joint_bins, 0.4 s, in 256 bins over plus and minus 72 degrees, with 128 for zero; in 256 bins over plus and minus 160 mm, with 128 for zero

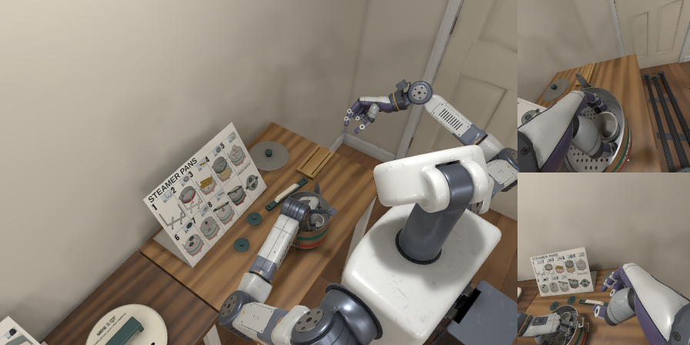R joints -22 64 37 106 107 -61 20, 461 -409 335, 8 76 -65, 99 -11 0, 16, tips 15 25 124, 15 68 126, 6 44 74, -10 40 66, -22 39 59. L joints 40 5 -71 92 40 -60 24, 400 -188 89, -21 -15 -97, -57 82 0, 65, tips 14 -7 124, 24 -86 125, 6 -86 125, -10 -41 66, -21 -39 60. Torso joints 851. Base. Camera -30 459 1233, 48 -44 -76, -70 -71 -3

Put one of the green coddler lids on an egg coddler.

122 131 111 155 83 157 181 42 128 128 128 128 128 128 128 128 128 128 128 128 128 128 128 133 129 133 138 132 117 133 172 128 128 128 128 128 128 128 128 128 128 128 128 128 128 128 128 128 128 128
